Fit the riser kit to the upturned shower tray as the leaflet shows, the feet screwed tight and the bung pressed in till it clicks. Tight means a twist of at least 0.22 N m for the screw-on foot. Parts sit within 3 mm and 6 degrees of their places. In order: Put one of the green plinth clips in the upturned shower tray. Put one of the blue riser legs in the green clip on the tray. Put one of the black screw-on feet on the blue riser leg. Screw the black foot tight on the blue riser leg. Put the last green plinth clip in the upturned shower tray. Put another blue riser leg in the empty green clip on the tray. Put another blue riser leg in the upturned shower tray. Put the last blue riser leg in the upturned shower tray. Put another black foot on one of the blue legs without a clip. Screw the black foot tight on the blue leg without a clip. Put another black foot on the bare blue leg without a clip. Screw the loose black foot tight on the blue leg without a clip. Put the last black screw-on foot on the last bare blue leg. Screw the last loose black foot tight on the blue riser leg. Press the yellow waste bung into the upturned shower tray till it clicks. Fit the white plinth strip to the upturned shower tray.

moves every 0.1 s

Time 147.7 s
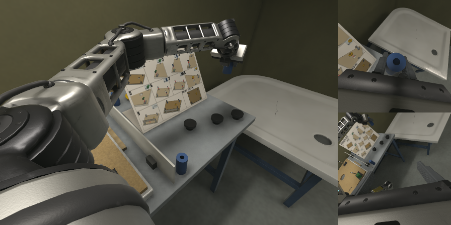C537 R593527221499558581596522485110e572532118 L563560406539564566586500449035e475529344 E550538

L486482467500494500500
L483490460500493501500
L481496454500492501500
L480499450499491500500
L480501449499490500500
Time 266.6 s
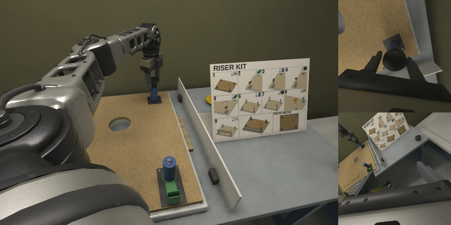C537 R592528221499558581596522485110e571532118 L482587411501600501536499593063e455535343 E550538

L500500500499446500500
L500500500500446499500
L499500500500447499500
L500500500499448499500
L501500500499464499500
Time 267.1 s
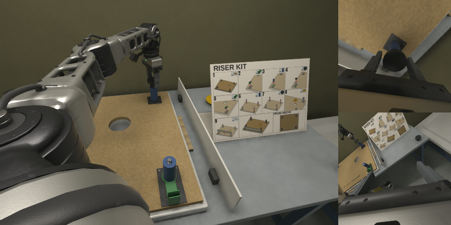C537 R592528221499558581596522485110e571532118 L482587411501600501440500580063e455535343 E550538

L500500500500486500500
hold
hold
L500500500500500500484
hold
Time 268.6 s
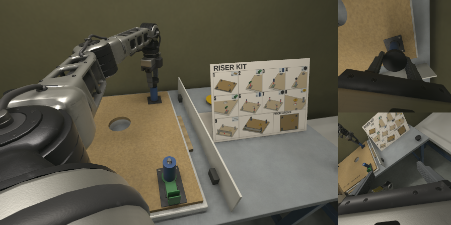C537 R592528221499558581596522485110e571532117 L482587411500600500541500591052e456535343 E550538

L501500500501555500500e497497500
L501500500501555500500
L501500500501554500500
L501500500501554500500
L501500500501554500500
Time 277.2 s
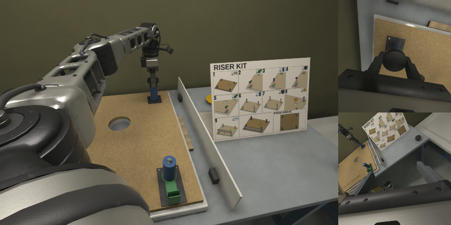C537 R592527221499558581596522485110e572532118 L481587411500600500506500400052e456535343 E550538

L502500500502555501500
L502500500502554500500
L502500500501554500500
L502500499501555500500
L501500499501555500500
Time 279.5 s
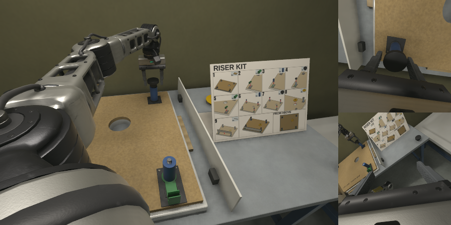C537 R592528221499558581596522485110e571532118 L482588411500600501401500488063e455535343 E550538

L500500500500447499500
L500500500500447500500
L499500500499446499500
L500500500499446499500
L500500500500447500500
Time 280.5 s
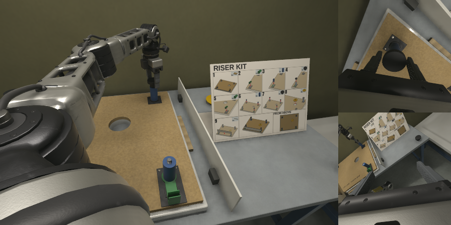C537 R592528221499558581596522485110e571532118 L482588411501600501562501422063e455535343 E550538

L500500500499447499500
L500500500499447499500
L501500500500447500500
L500500500500446500500
L500500500499446499500
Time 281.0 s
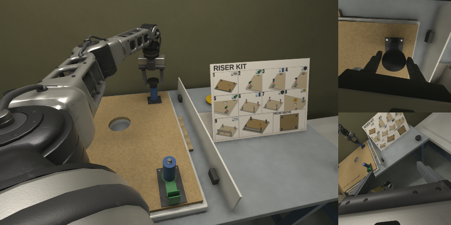C537 R592528221499558581596522485110e571532118 L482588411500600502600500500063e455536343 E550538

L500500500499447499500e500497500
L500500500500447500500
L500500500500446500500
L500500500500446499500
L500500500500447499500
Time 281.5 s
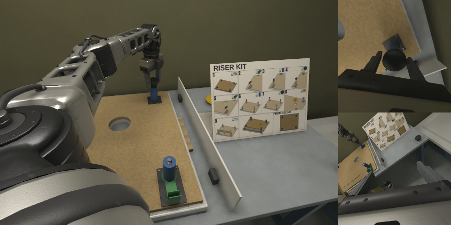C537 R592528221499558581596522485110e571532118 L482588411500600501544499590063e455535343 E550538

L499500500499447499500
L500500499499447499500
L501500499500446499500
L500500500500447499500
L500500500499461500500
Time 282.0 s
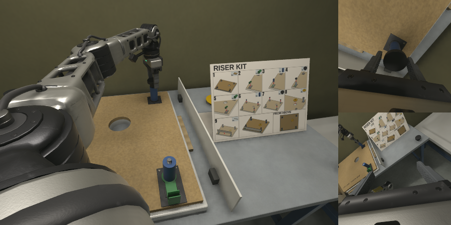C537 R592528221499558581596522485110e571532118 L482588411501600502448499585063e455536343 E550538

L500500500499482500500
hold
hold
L500500500500500500484
hold
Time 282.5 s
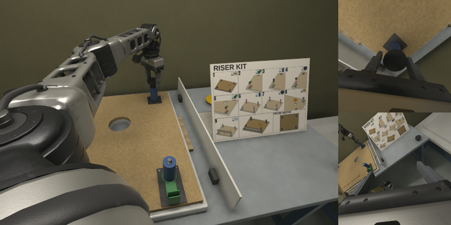C537 R592528221499558581596522485110e571532118 L482588411500600501435500576061e455536343 E550538

hold
hold
L501500499500501500494
L501500499500515500500
L501500499500536500500
L501500499500549500500
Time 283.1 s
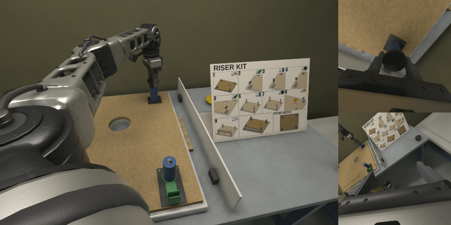C537 R592528221499558581596522485110e571532117 L482588411501600501464499593052e455536343 E550538

L501500499500554501500
L501500499501555501500
L501500499501555500500
L501500500501554500500
L501500500501554500500
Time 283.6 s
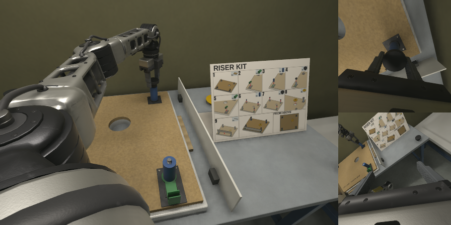C537 R592528221499558581596522485110e571532118 L482588411500600500560500580052e456536343 E550538

L501500500501555500500
L501500500501555500500
L501500500501554500500
L501500500501554500500
L501500500501555500500
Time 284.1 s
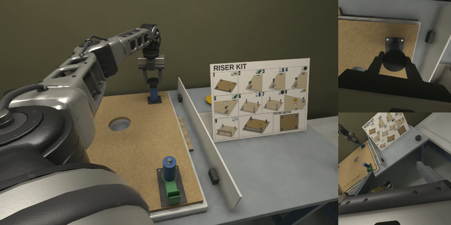C537 R592528221499558581596522485110e571532118 L482588411500600501600500491052e456536343 E550538

L501500500501554500500
L501500500500554500500
L501500500500554501500
L501500500501553501500e499497500
L501500500501553501500
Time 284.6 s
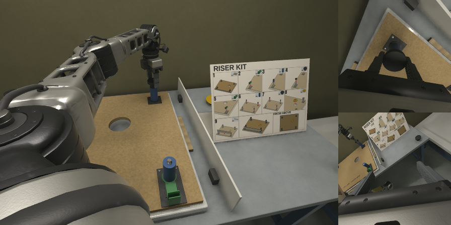C537 R592528221499558581596522485110e571532117 L482589411501600500546500411052e456536343 E550538

L501500500501554501500
L501500500501554501500
L501500500502554501500
L501500500502554500500
L501500500501554500500
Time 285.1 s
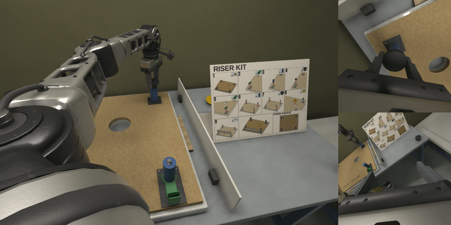C537 R592529221499558581596522485110e571532117 L481589411500600500458500409052e456536343 E550538

L501500499501553500500
L501500499501553500500
L501500499501554500500
L501500499501554500500
L501500499500553500500
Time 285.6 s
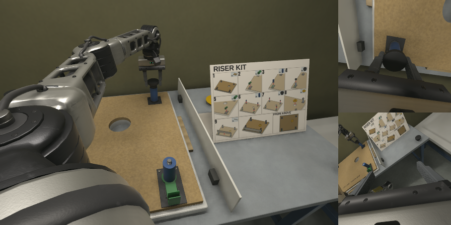C537 R592529221499558581596522485110e571532117 L481589411500600501400500497052e455536343 E550538

L501500499500540500500
L501500499500518500500
hold
hold
L501500499499500500514
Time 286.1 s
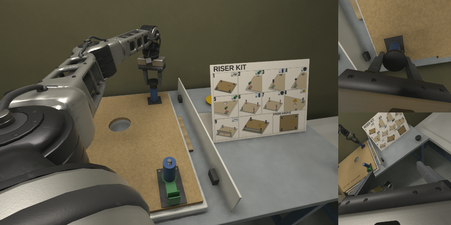C537 R592529221499558581596522485110e571532117 L482589411500600501403500523052e455536343 E550538

L501500499499500500511
hold
hold
L499500500500495500500
L500500500500475500500
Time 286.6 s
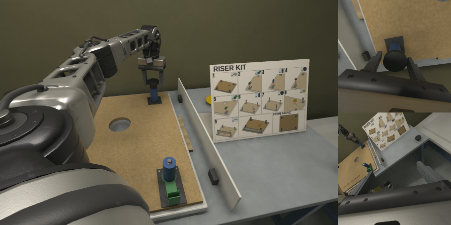C537 R592529221499558581596522485110e571532117 L482589411500600501401500516063e455536343 E550538

L500500500500456499500
L500500500500448499500
L499500500500447499500
L500500500500447499500
L500500500499447499500
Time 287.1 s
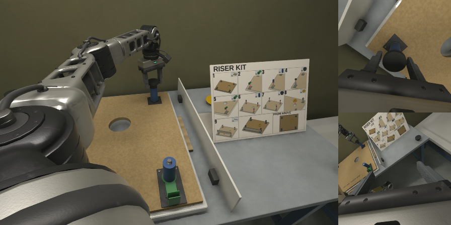C537 R592529221499558581596522485110e571532117 L482589411501600501431502427063e454536343 E550538

L500500500499447499500
L500500500500446499500
L500500500500446499500
L500500500500447499500
L501500500499447499500e500496501
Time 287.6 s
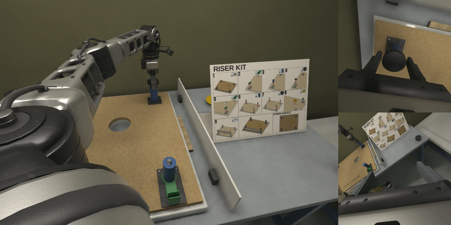C537 R592529221499558581596522485110e571532117 L482589411501600502515502401063e454537343 E550538

L500500500499447499500
L500499501500447499500
L500500500500447499500
L500500500500446499500
L500500500500446500500
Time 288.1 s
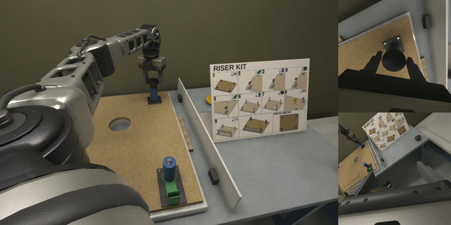C537 R592528221499558581596522485110e571532118 L482588411501600502595500469063e454536343 E550538

L499500500499447499500
L500500500499447499500
L500500500500447499500
L501500500500447499500
L500500500500446499500
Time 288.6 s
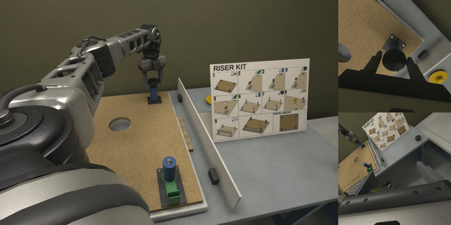C537 R592528221499558581596522485110e571532118 L482588411500600502577498564063e454536343 E550538

L500501500499446499500
L499500500499447499500
L500500500499447499500
L500500500500447500500
L500500500500447500500
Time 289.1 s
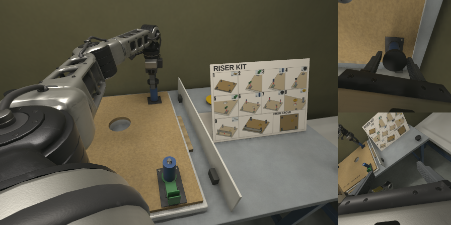C537 R592528221499558581596522485110e571532117 L482588411499600502487498599063e455536343 E550538

L500500499500447499500
L500500499499452499500
L500500500499471499500
L501500501500490499500
hold
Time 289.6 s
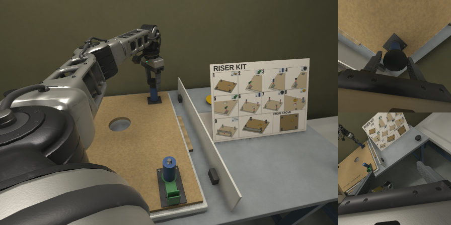C537 R592528221499558581596522485110e571532118 L482588411500600501436499577063e455537343 E550538

hold
L500500500500500501481
hold
hold
hold
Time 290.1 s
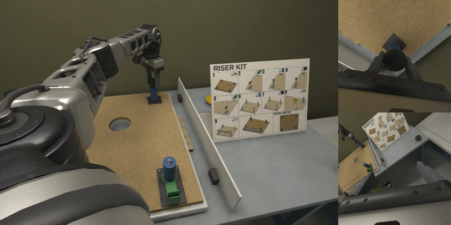C537 R592528221499558581596522485110e571532117 L482588411500600501436499577052e456536343 E550538

L500500499500506500500
L500500499500525500500
L500500499500544500490e497497500
L500500499500552500500
L500500499501553501500
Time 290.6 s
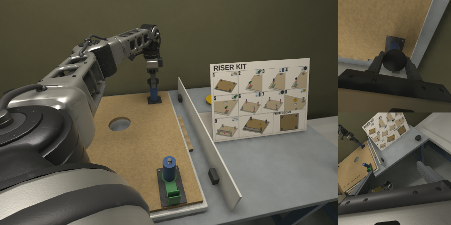C537 R592528221499558581596522485110e571532118 L482588411500600501485499599052e455535343 E550538

L500500500501553501500
L500500500501554501500
L500500500501554501500
L501500500501553501500
L501500500501553500500
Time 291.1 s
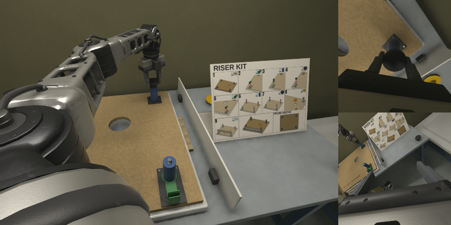C537 R592528221499558581596522485110e571532118 L482588411500600501581499558052e455536343 E550538

L501500500501553500500
L501500500501553500500
L501500500501553500500
L501500500501553500500
L501500500501553500500
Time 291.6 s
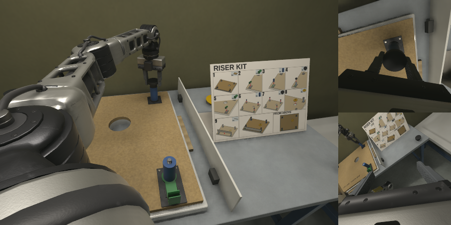C537 R592528221499558581596522485110e571532118 L482588411501600501596499473052e455536343 E550538

L501500500501553501500
L501500500501553501500
L501500500501553501500
L501500500501553501500
L501500500502553501500
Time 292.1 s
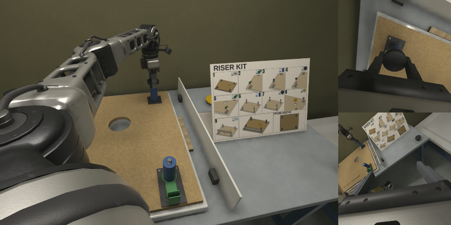C537 R592528221499558581596522485110e571532117 L481588411502600499520499402052e456536343 E550538

L501500500502553501500
L501500500502553501500
L502500500502553501500
L502500500503553501500
L502500499502553500500
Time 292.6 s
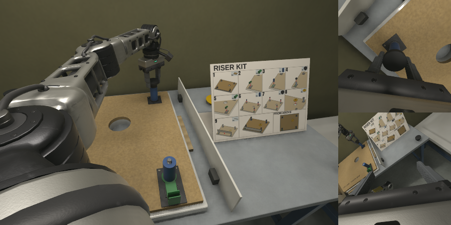C537 R592528221499558581596522485110e571532117 L481588411499600500428499430052e457536343 E550538

L501500499501553499500
L501500499501554499500
L501500499501554499500
L501500499501548499500
L501500499500530499500e496496500
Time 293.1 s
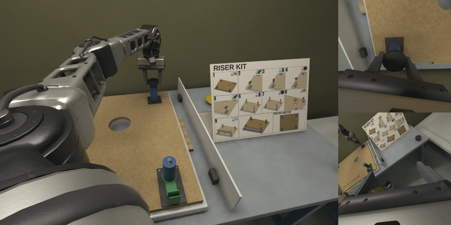C537 R592528221499558581596522485110e571532118 L481588411500600501401500512053e455536343 E550538

Re501500500 L500500501500485501500e503500500
L500500501
hold
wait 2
L500500500500502501500
L500500500500508501500
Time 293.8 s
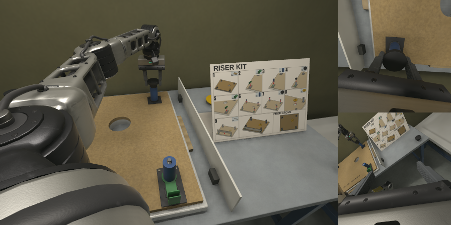C537 R592528221499558581596522485110e571532118 L481588411500600501400500497052e456536343 E550538

L500500500500514501500
L500500500500516501500
L500500500500512500500
L500500500500507500500
hold
hold
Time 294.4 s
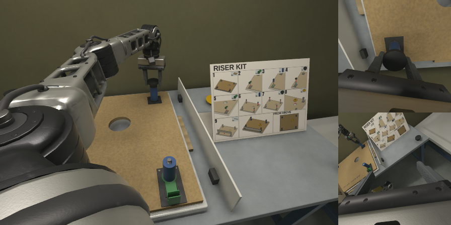C537 R592528221499558581596522485110e571532118 L481588411499600501401499511052e456536343 E550538

L500500500500504500524
hold
hold
hold
hold
